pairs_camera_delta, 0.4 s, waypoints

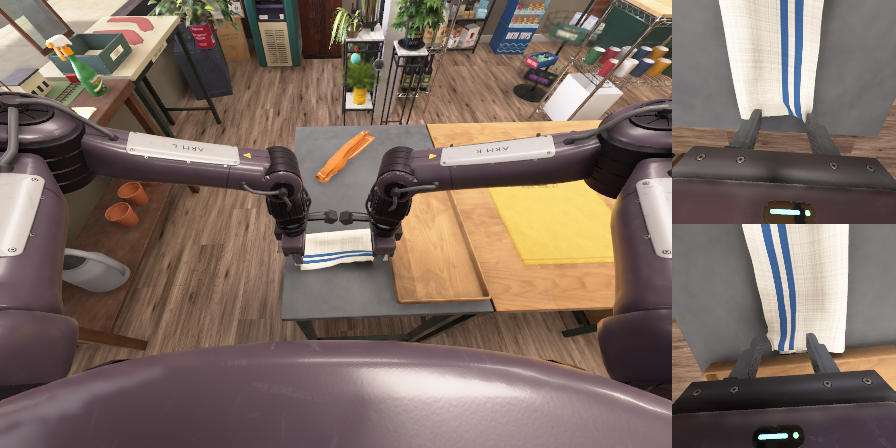R 108 70 664, 0 54 84, -1 -84 54, 56. L -97 69 663, 0 54 84, 1 84 -54, 56. Base. Head 0 57. Camera 644, 0 -54 -84

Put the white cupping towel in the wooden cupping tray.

R: position x=+2 y=+11 z=+7 rotation rx=+0.8 ry=-2.8 rz=-4.3 | L: position x=+7 y=+24 z=-3 rotation rx=+0.8 ry=-2.6 rz=-4.1 | base forward=+0 left=+0 turn_left=+0.0
